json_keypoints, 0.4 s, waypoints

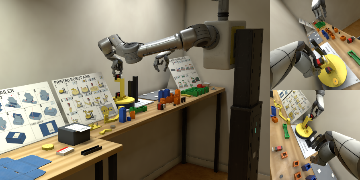R 529 -87 252, 0 0 -100, 82 57 0, 28, tips 15 29 134, 26 73 135, 7 73 135, -11 44 71. L 712 185 236, -2 1 -100, -2 100 1, 25, tips 14 -22 134, 17 -79 135, 7 -47 71, -11 -45 64. Base. Camera -759 2057 604, 57 -80 -20, -82 -58 0
{"right": {"points": [529.4, -87.1, 371.7, 509.3, -100.9, 251.8, 548.5, -73.9, 251.6], "thumb": [15.0, 28.9, 133.8], "index": [25.7, 72.6, 135.4], "middle": [7.3, 72.7, 135.3], "ring": [-10.6, 43.7, 71.0]}, "left": {"points": [713.9, 183.5, 355.7, 711.4, 207.2, 235.9, 712.2, 162.0, 235.5], "thumb": [13.9, -21.7, 133.7], "index": [16.6, -78.9, 135.3], "middle": [6.9, -47.5, 71.5], "ring": [-10.7, -45.0, 63.7]}, "base": [0.0, 0.0, 0.000]}

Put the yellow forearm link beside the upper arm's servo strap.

{"right": {"points": [529.3, -87.1, 371.7, 509.2, -101.0, 251.8, 548.4, -74.0, 251.6], "thumb": [15.0, 28.5, 133.8], "index": [25.7, 72.1, 135.5], "middle": [7.4, 72.9, 135.4], "ring": [-10.5, 43.8, 70.6]}, "left": {"points": [713.5, 183.3, 380.4, 711.0, 207.0, 260.6, 711.9, 161.7, 260.2], "thumb": [13.4, -21.7, 133.7], "index": [16.7, -78.8, 135.3], "middle": [6.9, -47.4, 79.9], "ring": [-10.7, -43.3, 71.4]}}
